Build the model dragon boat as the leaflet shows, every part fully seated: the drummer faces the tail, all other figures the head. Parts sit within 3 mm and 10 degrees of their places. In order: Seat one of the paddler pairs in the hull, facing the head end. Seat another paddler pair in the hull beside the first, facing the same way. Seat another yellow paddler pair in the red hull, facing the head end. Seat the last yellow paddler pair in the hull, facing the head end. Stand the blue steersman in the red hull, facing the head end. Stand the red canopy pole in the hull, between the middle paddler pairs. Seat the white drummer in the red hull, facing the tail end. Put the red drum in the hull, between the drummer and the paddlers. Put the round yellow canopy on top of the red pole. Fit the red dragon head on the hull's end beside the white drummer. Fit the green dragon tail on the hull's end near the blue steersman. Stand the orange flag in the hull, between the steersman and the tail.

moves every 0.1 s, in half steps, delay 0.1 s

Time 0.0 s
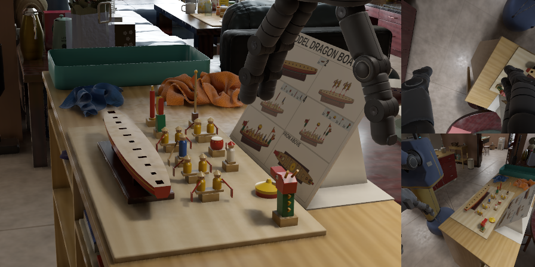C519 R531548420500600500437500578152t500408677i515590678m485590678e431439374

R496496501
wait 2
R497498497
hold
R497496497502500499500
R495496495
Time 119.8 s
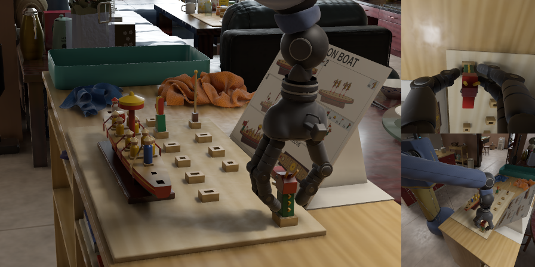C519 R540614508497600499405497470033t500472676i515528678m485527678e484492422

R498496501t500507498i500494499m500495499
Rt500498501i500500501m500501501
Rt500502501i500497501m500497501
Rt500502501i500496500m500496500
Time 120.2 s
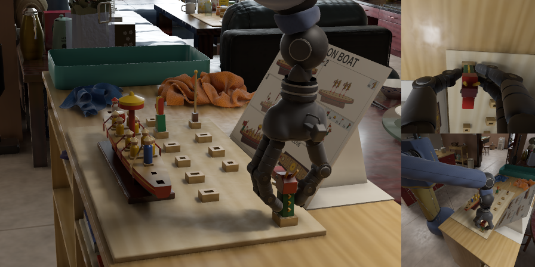C519 R540614508497600499405497470028t500474676i515525678m485525678e484492422

Rt500504500i500495500m500494500
Rt500505500i500494500m500494500
R496496501t500505500i500495500m500495500
Rt500499500i500495500m500499500
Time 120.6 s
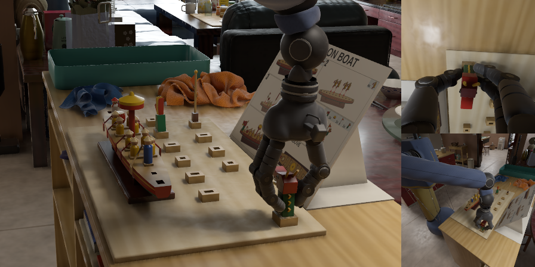C519 R540614508497600499405497470018t500479677i515520679m485520679e484492422

Rt500503499i500497499m500497499
Rt500509496i500494497m500493497
Rt500514495i500491496m500489496
Rt500514494
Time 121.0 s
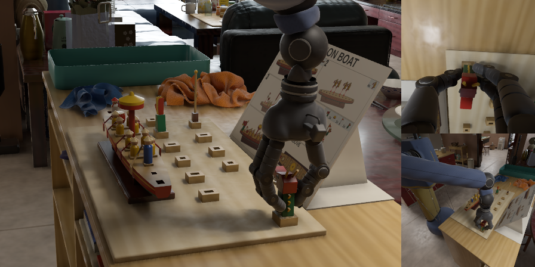C519 R540614508497600499405497470016t500480676i515518678m485519678e484492422

Rt500513495i500490497
R498488499m500489496
R498478501
R498454501
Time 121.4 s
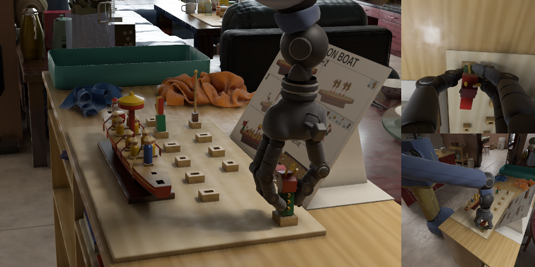C519 R540612508497600499405497470016t500480676i515518678m485518678e484492422

R495430505
R485406517
R471396529e489456511
R455402552500500500500e489454524
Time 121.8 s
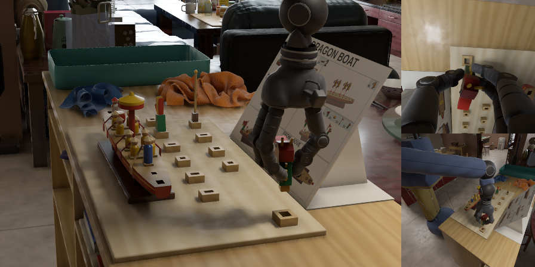C519 R537595511497600500405497470013t500482676i515515677m485518678e481484421

R440418568e494460538
R430446582499500502500e499472549
R426472588e501478558
R423490591e497468565
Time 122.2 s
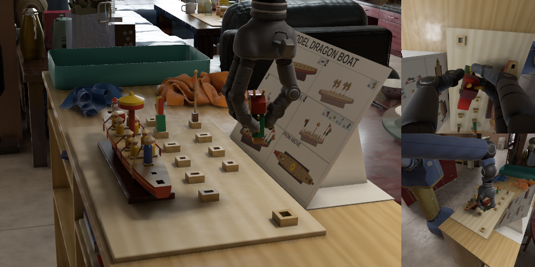C519 R523583527497600499405497470013t500482676i515515677m485518678e480476430

R421494590e496470567
R421494590501498502500e500486568
R422498588e503498565
R422496588e502500567
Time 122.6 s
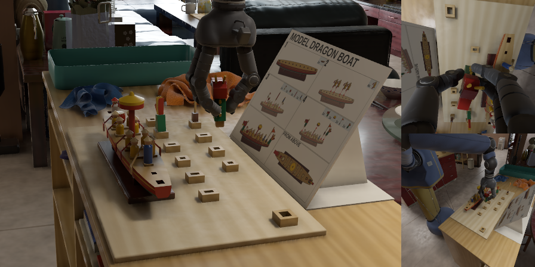C519 R507582546497600499405496469013t500482676i515515677m485518678e479471445

R422498588e500502568
R421496590e499504572
R421496590e496502576
R422496588e493502577
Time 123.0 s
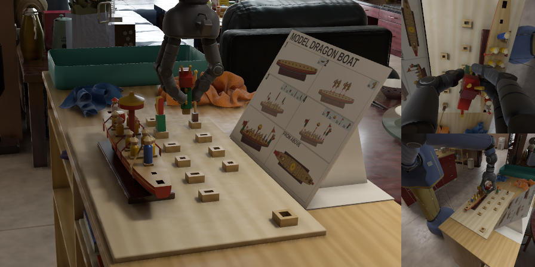C519 R490582566496600499405496469013t500482676i515515677m485518678e478469461

R422498588501498502500i500495498m500488496e491504578
R424496589e488504582
R423496591e487508584
R422496588e483508585
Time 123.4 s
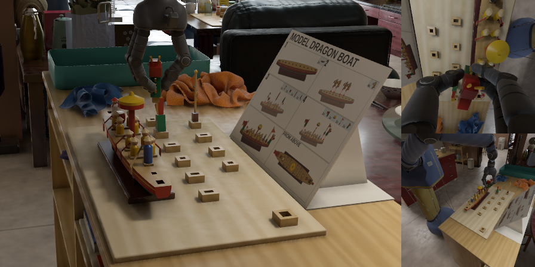C519 R474582585495600499405495468013t500482676i515515677m485518678e475469478

R422496588e479506585
R422498588e476508587
R424500587e475510584
R433514577501498502500e477518577
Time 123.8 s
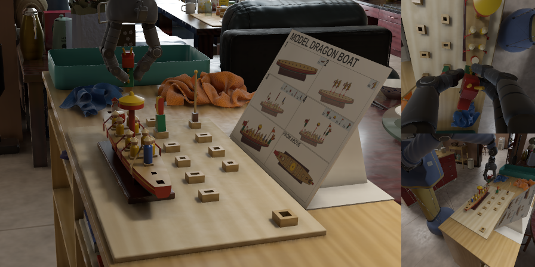C519 R458583604495600500405495468013t500482676i515515677m485518678e469470497

R443528563
R461546543502500501500
R477558525
R489548509
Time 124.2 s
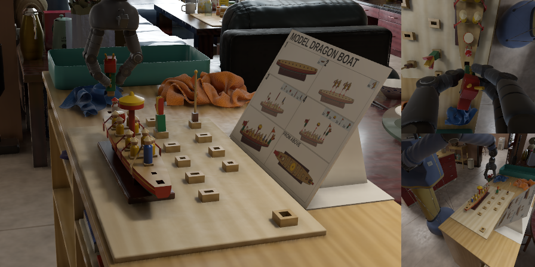C519 R449592614494600500406495468013t500482676i515515677m485518678e467476508

R496528501
hold
hold
R496498501
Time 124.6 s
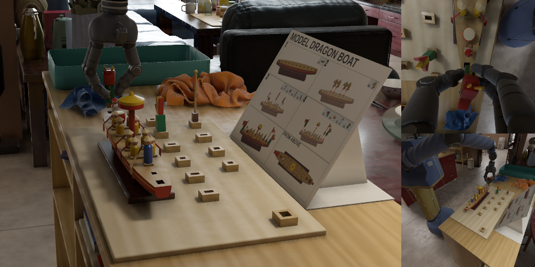C519 R449596614494600500406495467013t500482676i515515677m485518678e468478509

hold
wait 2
R498496499
hold
hold
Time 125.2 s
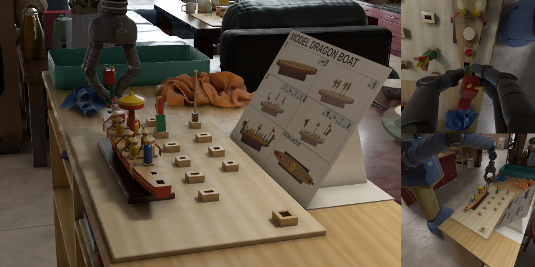C519 R449596614494600500406495467013t500482676i515515677m485518678e468479509

hold
R498498499500498500500
R498500499500492500500
R498500499500490500500
R498498499500488500500
